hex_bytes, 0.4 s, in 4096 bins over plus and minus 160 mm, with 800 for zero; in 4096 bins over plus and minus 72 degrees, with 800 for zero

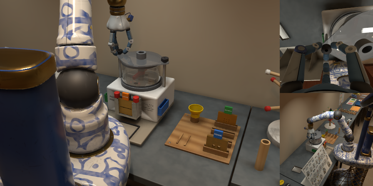R -91 394 1084, -1 100 -1, 48 0 -88, 28, tips 0 -21 147, 18 11 147, -21 11 147. Base. Camera 654, -1 48 88, 100 2 0

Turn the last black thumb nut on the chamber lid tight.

7FB7F280180880C29EB8D8007BF7FF83F8237F17EF81A7FB800800800
